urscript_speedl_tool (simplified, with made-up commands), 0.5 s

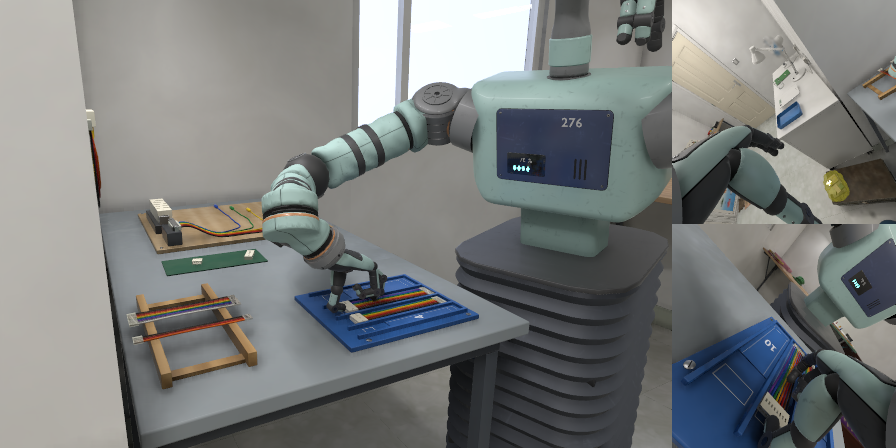R 37 320 704, 11 99 6, 88 -12 46, 29, tips 13 10 91, 13 68 92, 6 36 62. L 289 -55 483, 0 100 0, 68 0 74, 81, tips 13 10 103, 18 -89 104, 3 -90 105. Base. Camera 330, 0 25 97, 100 0 0

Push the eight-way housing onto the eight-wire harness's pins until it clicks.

right: speedl(in_tool([0.000, -0.071, -0.028, 0.37, 0.00, 0.00]), a=5)
right: rq_move(189)
right: set_thumb([0.000, -0.004, 0.001])
right: set_index([0.000, 0.000, 0.000])
right: set_middle([0.000, 0.000, 0.000])
left: speedl(in_tool([-0.002, 0.002, 0.000, 0.00, 0.00, 0.00]), a=5)
left: rq_move(0)
left: set_thumb([0.000, 0.000, 0.000])
left: set_index([0.000, 0.000, 0.000])
left: set_middle([0.000, 0.000, 0.000])
set_base([-0.001, 0.000, 0.000])
